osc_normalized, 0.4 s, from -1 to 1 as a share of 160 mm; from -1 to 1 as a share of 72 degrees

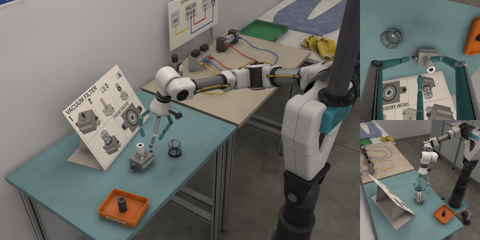R 613 112 119, 21 19 -96, 24 94 24, 65, tips 0 -39 199, 34 19 200, -34 20 199. Camera -332 882 1079, 58 -57 -58, -72 -70 -3

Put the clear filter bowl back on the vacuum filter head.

[-0.097, -0.257, -0.092, -0.110, 0.029, 0.338, 0.25, 0.000, 0.000, 0.000, 0.000, 0.000, 0.000, 0.000, 0.000, 0.000]
